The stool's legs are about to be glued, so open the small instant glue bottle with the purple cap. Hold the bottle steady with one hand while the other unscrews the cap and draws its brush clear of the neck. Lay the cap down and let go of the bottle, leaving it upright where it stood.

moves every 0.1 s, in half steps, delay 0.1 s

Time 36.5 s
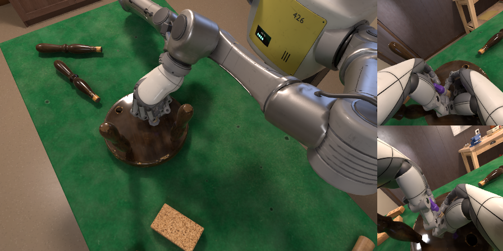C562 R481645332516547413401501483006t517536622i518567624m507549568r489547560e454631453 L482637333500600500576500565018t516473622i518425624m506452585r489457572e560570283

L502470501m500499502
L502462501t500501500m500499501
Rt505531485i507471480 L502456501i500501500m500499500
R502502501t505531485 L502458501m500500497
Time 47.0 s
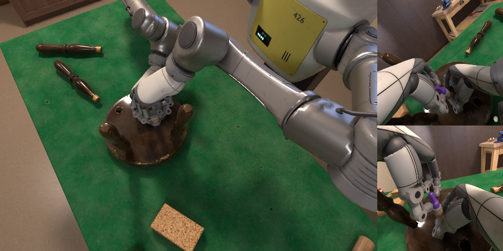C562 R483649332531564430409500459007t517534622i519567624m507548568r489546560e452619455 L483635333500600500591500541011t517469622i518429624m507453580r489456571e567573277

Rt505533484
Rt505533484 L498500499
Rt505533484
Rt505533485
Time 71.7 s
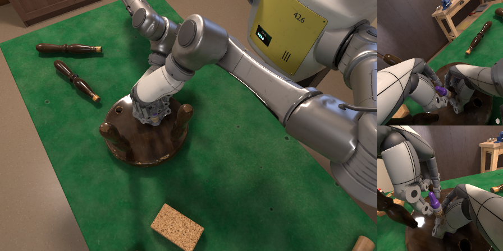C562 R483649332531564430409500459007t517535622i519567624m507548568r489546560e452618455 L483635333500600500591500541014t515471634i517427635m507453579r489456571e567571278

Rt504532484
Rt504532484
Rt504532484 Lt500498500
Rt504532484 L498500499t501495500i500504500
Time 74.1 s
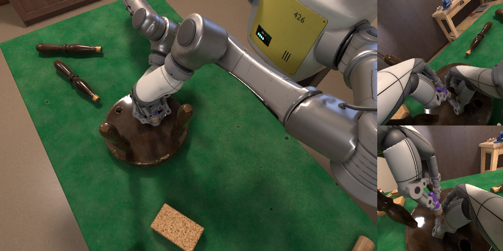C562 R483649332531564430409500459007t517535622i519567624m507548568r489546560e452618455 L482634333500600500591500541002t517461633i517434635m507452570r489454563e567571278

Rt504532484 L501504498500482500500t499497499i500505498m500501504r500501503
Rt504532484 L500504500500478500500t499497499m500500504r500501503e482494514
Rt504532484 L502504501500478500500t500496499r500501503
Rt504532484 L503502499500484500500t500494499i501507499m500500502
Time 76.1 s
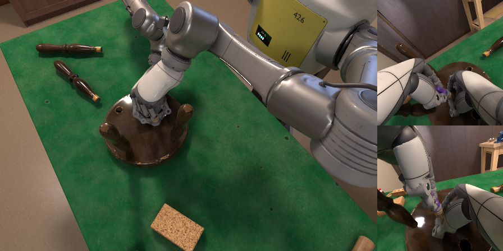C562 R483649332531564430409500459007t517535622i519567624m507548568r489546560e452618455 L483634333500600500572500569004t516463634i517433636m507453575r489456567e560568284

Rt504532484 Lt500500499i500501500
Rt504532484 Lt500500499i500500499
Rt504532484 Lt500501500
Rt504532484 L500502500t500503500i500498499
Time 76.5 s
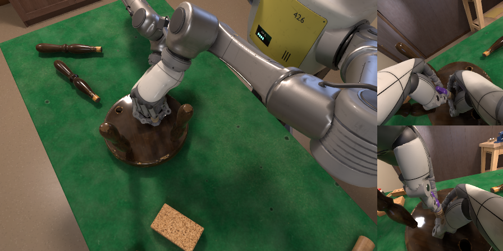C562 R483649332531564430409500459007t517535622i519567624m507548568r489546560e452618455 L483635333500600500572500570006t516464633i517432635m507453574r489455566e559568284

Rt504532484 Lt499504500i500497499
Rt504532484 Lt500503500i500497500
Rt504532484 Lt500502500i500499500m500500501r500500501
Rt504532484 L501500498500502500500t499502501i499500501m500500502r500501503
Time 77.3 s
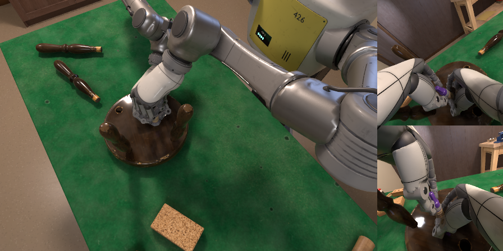C562 R483649332531564430409500459007t517535622i519567624m507548568r489546560e452618455 L482635333501600499581500559013t515469635i517429636m507453576r490456570e562569282

Rt504532484 L500504500502534501500m500500502r500500501
Rt504532484 L503504499502530501500m500500502
Rt504532484 L503502499500518500500m499500502
Rt504532484 L500500500500508500500m499500502
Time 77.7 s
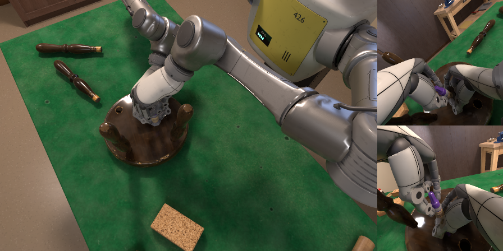C562 R483649332531564430409500459007t517535622i519567624m507548568r489546560e452618455 L483636333500600500591500541013t515470634i517429636m507453579r490456571e566572278

Rt504532484 Lm500500502
Rt504532484
Rt504532484 Lt501498500i500502500
Rt504532484 Lt501495500i500505500
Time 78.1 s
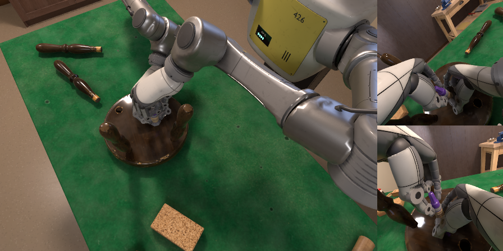C562 R483649332531564430409500459007t517535622i519567624m507548568r489546560e452618455 L482636333500600500591500540012t515470634i517429636m507453580r490456571e566572278

Rt504532484 Lt501495500i500506500
Rt504532484 Lt501495500i501506500
Rt504532484 Lt501496500i500501500
Rt504532484 L503500499t500498500i500504499
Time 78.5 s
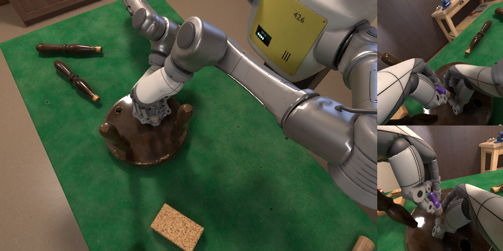C562 R483649332531564430409500459007t517535622i519567624m507548568r489546560e452618455 L482636333500600500591500540006t516465635i517433636m507453580r490456571e566572278

Rt504532484 Lt500493498i501510497m500500498r500500498
Rt504532484 Lt501489496i502516495m500500496r500500497
Rt504532484 Lt501487495i503517494r500500497
Rt504532484 Lt501487496m500500497r500500497
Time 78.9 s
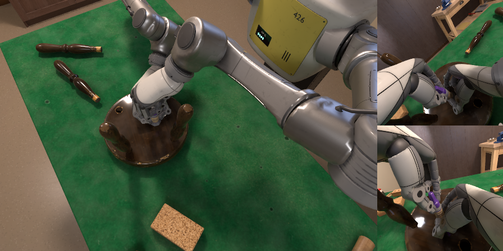C562 R483649332531564430409500459007t517535622i519567624m507548568r489546560e452618455 L482636333500600500591500540004t516464634i517434636m507453577r490456569e566572277

Rt504532484 Lt501487496m500500497r500500497
Rt504532484 Lt501487496m500500497r500500497
Rt504532484 Lt501487496i502515495m500500497r500500497
Rt504532484 Lt501487496m500500497r500499497
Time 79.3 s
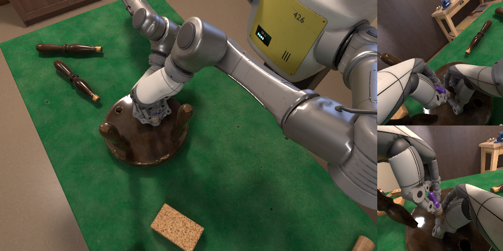C562 R483649332531564430409500459007t517535622i519567624m507548568r489546560e452618455 L482636333500600500591500541004t516464634i517434636m507453574r490456565e566572277

Rt504532484 Lt501487496m500500497r500499497
Rt504532484 Lt501487496m500500497r500499497
Rt504532484 Lt501487496m500500497
Rt504532484 Lt501487496m500499497r499499499
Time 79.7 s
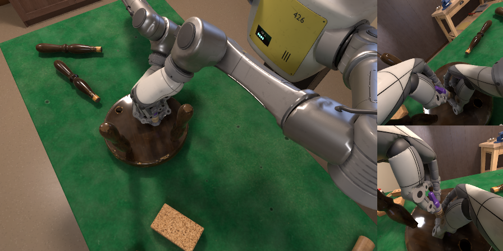C562 R483649332531564430409500459007t517535622i519567624m507548568r489546560e452618455 L482636333500600500591500541004t516464634i517434636m507452570r490455561e566572277

Rt504532484 Lt501487496r499498499
Rt504532484 Lt501484495i503519494
Rt504532484 Lt502475490i505528488
Rt504532484 Lt503472488i506531486
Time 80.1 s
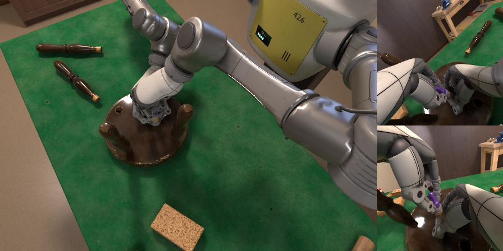C562 R483649332531564430409500459007t517535622i519567624m507548568r489546560e452618455 L482636333500600500591500541005t516463634i517434636m507452568r489453560e566572277

Rt504532484 Lt503471487i506532485
Rt504532484 Lt503472488
Rt504532484 Lt503472488
Rt504532484 Lt503472488
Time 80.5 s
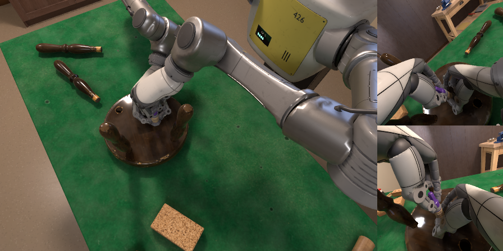C562 R483649332531564430409500459007t517535622i519567624m507548568r489546560e452618455 L482636333500600500592500540003t516462634i517435635m507452568r489453560e566572278

Rt504532484 Lt503472488
Rt504532484 Lt503472488
Rt504532484 Lt503472488
Rt504532484 Lt503472488
Rt504532484 Lt503472488
Rt504532484 Lt503472488
Rt504532484 Lt504467484i507535482
Rt504532484 Lt505458477i509543474
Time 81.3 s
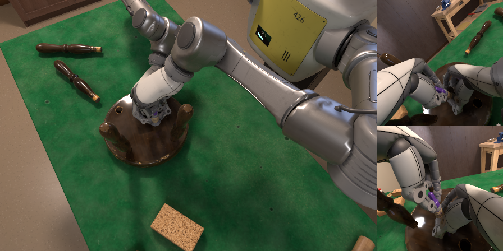C562 R483649332531564430409500459007t517535622i519567624m507548568r489546560e452618455 L482636333500600500592500540003t516462634i517435635m507452568r489453560e566572277

Rt504532484 Lt506457476i510544473
Rt504532484 Lt506457476i510545472
Rt504532484 Lt506458476
Rt504532484 Lt506458476
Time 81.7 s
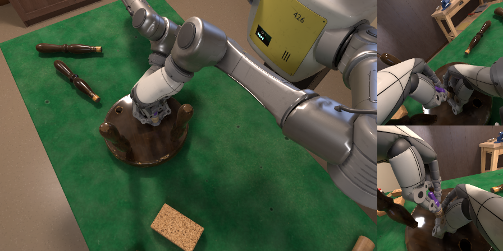C562 R483649332531564430409500459007t517535622i519567624m507548568r489546560e452618455 L482636333500600500592500540002t517461633i517435635m507452568r489453560e566572277

Rt504532484 Lt506458476
Rt504532484 Lt506458477
Rt504532484 Lt506458477
Rt504532484 Lt506458477
Rt504532484 Lt506458477
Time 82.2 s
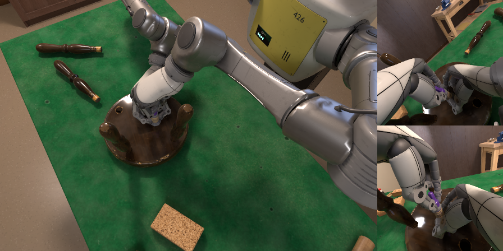C562 R483649332531564430409500459007t517535622i519567624m507548568r489546560e452618455 L482636333500600500592500540002t517461633i517435635m507452568r489453560e566572277

Rt504532484 Lt506458477
Rt504532484 Lt506458477
Rt504532484 Lt504467484i507537481
Rt504532484 Lt501488496i502514496
Rt504532484 Lt500501500i500499500
Rt504532484
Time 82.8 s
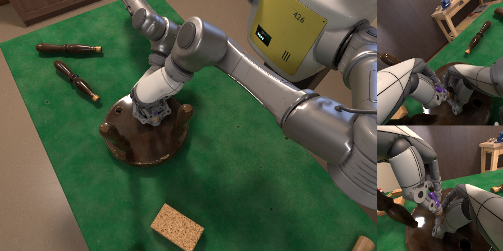C562 R483649332531564430409500459007t517535622i519567624m507548568r489546560e452618455 L482636333500600500592500540003t516462634i517434636m507452568r489453560e566572277

Rt504532484 Li500500499
Rt504532484 Lt500500499i500500499
Rt504532484 Lt500502499i500499499
Rt504532484 Lt499505500i499497500m500501503r500501503
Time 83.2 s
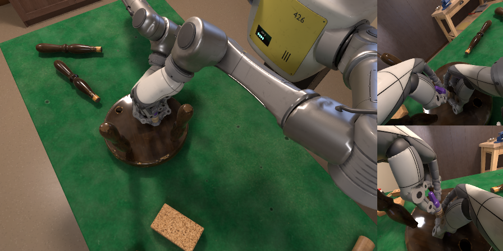C562 R483649332531564430409500459007t517535622i519567624m507548568r489546560e452618455 L483636333500600500591500540007t516465633i517431635m507452568r489453560e566572277

Rt504532484 Lt499506501i499496500m500502506r501503507
Rt504532484 Lt499503501i499498500m500501507r501503507
Rt504532484 L501498498i500501500r500502507
Rt504532484
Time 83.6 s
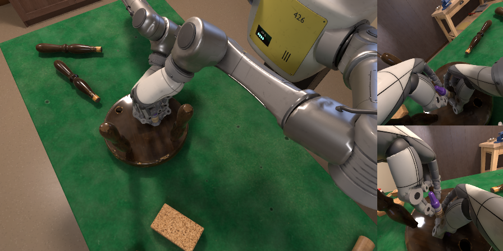C562 R483649332531564430409500459007t517535622i519567624m507548568r489546560e452618455 L483636333500600500591500540013t515469634i516428635m507453575r489457568e566572277

Rt504532484 L502498501i500502500m499500502r500500503
Rt504532484 Lm499500502
Rt504532484 Lm500500502
Rt504532484 Lt500499500i500502500m500500504
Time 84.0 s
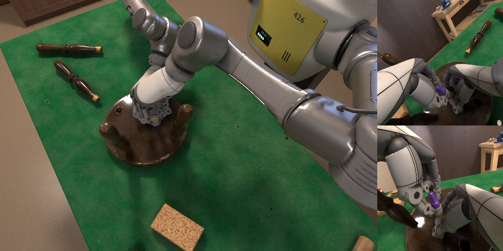C562 R483649332531564430409500459007t517535622i519567624m507548568r489546560e452618455 L483636333500600500591500540012t515469634i516429635m507453577r489457571e567572277

Rt504532484 Lt500496500i500505500
Rt504532484 Lt501496500
Rt504532484 Lt501496500i500501500
Rt504532484 Lt501496500
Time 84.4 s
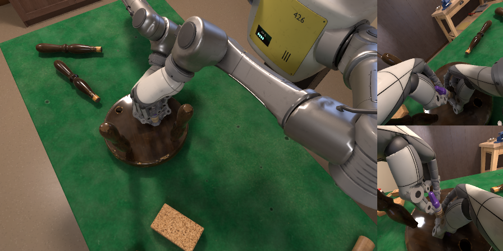C562 R483649332531564430409500459007t517535622i519567624m507548568r489546560e452618455 L483636333500600500591500540007t516465634i516431636m507453580r489457571e566572277

Rt504532484 Lt501496500
R501516498t504532484 Lt500501500i500503499
Rt504532484 Lt500496499i501508498m500500499r500500499
Rt504532484 Lt501490497i502513496m500500496r500500497
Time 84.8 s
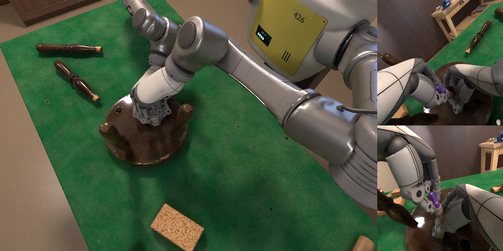C562 R483649332531564430409500459007t517535622i519567624m507548568r489546560e452618455 L483635333500600500591500540005t516464634i516432636m507453580r489457571e567572277

Rt504532484 Lt501486495i502516495
Rt504532484 Lt501487496m500500496r500500497
Rt504532484 Lt501488496m500500497r500500497
Rt504532484 Lt501488496m500500497r500500497
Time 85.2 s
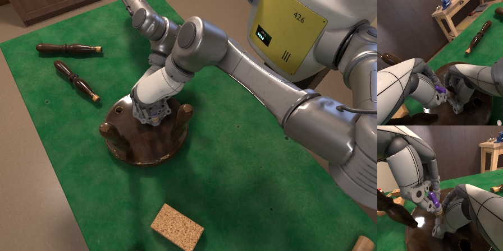C562 R483649332531564430409500459007t517535622i519567624m507548568r489546560e452618455 L483636333500600500591500541004t516463634i516433635m507453575r489456567e567572277

Rt504532484 Lt501488496m500500497r500500497
Rt504532484 Lt501488496m500500497r500499497
Rt504532484 Lt501488496m500500497r500499497
Rt504532484 Lt501488496m500500497
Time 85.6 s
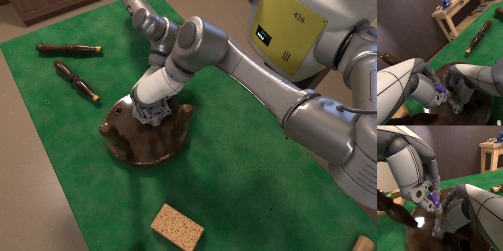C562 R483649332531564430409500459007t517535622i519567624m507548568r489546560e452618455 L483636333500600500591500541004t516462634i516433635m507453571r489456563e567572277

Rt504532484 Lt501488496m500500497r500499498
Rt504532484 Lt501488496m500499498
Rt504532484 Lt501485495i503518494r500498499
Rt504532484 Lt502475490i505527489
Rt504532484 Lt503472488i506530487
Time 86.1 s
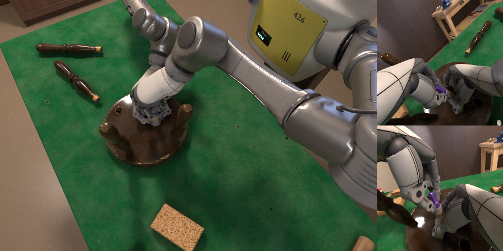C562 R483649332531564430409500459007t517535622i519567624m507548568r489546560e452618455 L483636333500600500591500541004t516462634i517433635m507452568r489454561e567572277

Rt504532484 Lt503472488i506530487
Rt504532484 Lt503472488m500499499
Rt504532484 Lt503473488
Rt504532484 Lt503473488
Rt504532484 Lt503473488
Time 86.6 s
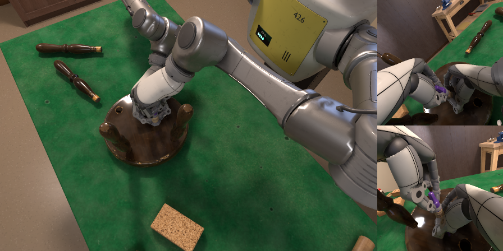C562 R483649332531564430409500460007t517535622i519567624m507548568r489546560e452618455 L483636333500600500591500541003t517462633i517433635m507451568r489453561e567572277

Rt504532484 Lt503473488
Rt504532484 Lt503473488
Rt504532484 Lt503473488
Rt504532484 Lt503468485i507535483
Rt504532484 Lt505460478i509543475
Rt504532484 Lt505459477i509544474
Rt504532484 Lt506458476i510545473
Rt504532484 Lt505459477
Rt504532484 Lt505459477
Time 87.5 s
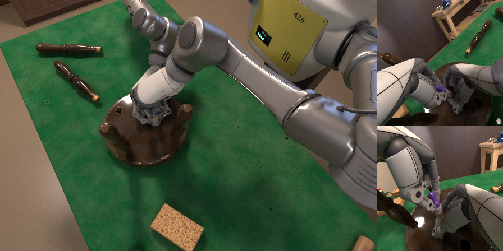C562 R483649332531564430409500460007t517535622i519567624m507548568r489546560e452618455 L483636333500600500591500541002t517460633i517433635m507451568r489453561e567572277

Rt504532484 Lt505459477
Rt504532484 Lt505459477
Rt504532484 Lt505459477
Rt504532484 Lt505459477
Rt504532484 Lt505459477
Rt504532484 L498498499502500501500t505459477
Rt504532484 L500498500500494500500t505459477
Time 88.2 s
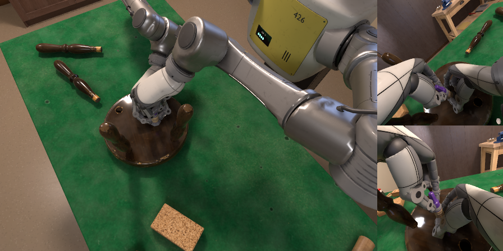C562 R483649332531564430409500460007t517535622i519567624m507548568r489546560e452618455 L483636333500600500591500541003t517461633i517433635m507451568r489453561e567572277

Rt504532484 L500498500500488500500t505459477
Rt504532484 L499498502500486500500t505459477
Rt504532484 L500498500500488500500t505459477
Rt504532484 L500498500500492500500t505459477
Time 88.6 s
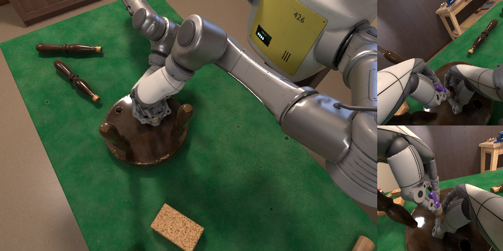C562 R483649332531564430409500460007t517535622i519567624m507548568r489546560e452618455 L483636333500600500588500548002t517460633i517433635m507451568r489453561e565571279

Rt504532484 Lt505459477
Rt504532484 Lt505459477
Rt504532484 Lt505459477
Rt504532484 Lt505459477
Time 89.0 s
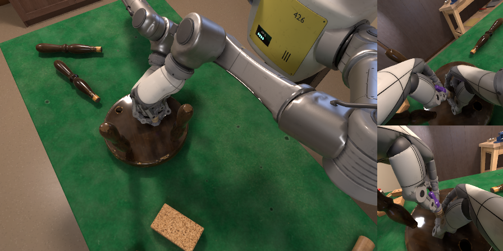C562 R483649332531564430409500460007t517535622i519567624m507548568r489546560e452618455 L483636333500600500586500550002t517460633i517433635m507451568r489453561e564571279

Rt504532484 L501498498500494500500t505459477e497492505
Rt504532484 L501498498500490500500t505459477
Rt504532484 L500498500500486500500t505459477
Rt504532484 L500498500500486500500t505459477
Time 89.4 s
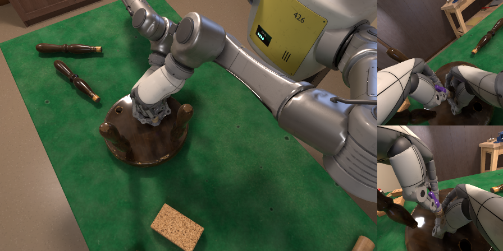C562 R483649332531564430409500460007t517535622i519567624m507548568r489546560e452618455 L483636333500600500584500554002t517460633i517434635m507451568r489453561e563570280

Rt504532484 Lt505459477
Rt504532484 Lt505459477
Rt504532484 Lt505459477
Rt504532484 Lt505459477
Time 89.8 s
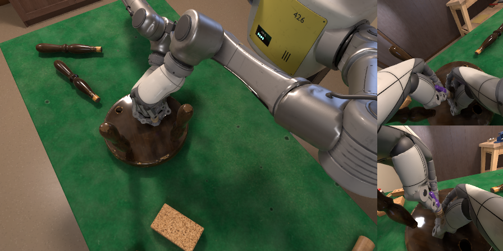C562 R483649332531564430409500459007t517535622i519567624m507548568r489546560e452618455 L483636333500600500581500558002t517461633i517434635m507451568r489453561e563570281

Rt504532484 L500498500500498500500t505459477
Rt504532484 L500498500500492500500t505459477
Rt504532484 L500498500501488498500t505459477
Rt504532484 L500498500501486498500t505459477
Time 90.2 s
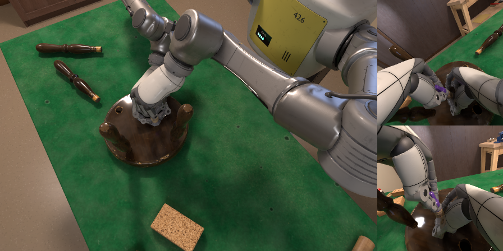C562 R483649332531564430409500459007t517535622i519567624m507548568r489546560e452618455 L483636333499600500580501560002t517461633i517434635m507451568r489453561e562569281

Rt504532484 L502498501500486500500t504459477
Rt504532485 L502498501500490500500t505459477
Rt504532485 Lt505459477
Rt504532485 Lt505459477
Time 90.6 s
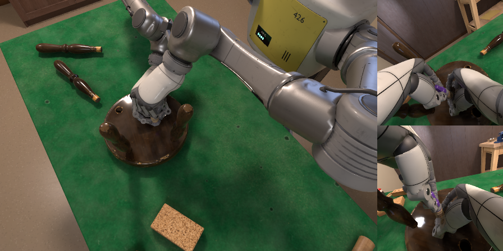C562 R483649332531564430409500459007t517535622i519567624m507548568r489546560e452618455 L483636333500600500575500567002t517461633i517434635m507451568r489453561e560569283

Rt504532485 Lt505459477
Rt504532485 L500498500500498500500t505459477
Rt504532485 L500498500500492500500t505459477
Rt504532485 L502496501500484500500t505459477
